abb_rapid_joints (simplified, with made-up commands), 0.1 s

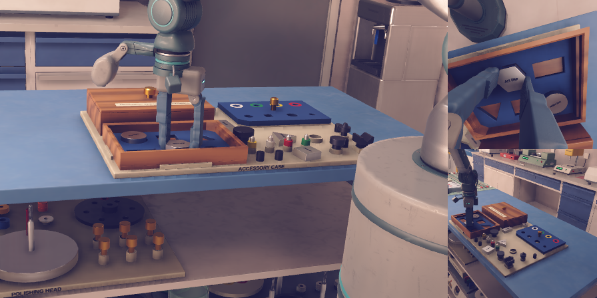R joints -60 44 102 0 34 68, 306 481 40, 0 0 -100, 13 99 0, 43. Torso joints 236. Base. Camera -906 343 455, 94 2 -33, 5 -100 8
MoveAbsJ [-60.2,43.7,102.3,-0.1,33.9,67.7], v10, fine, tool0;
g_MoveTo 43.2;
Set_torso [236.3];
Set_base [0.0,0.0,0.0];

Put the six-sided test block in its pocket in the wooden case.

MoveAbsJ [-60.2,43.6,102.4,0.2,33.7,67.5], v20, fine, tool0;
g_MoveTo 32.8;
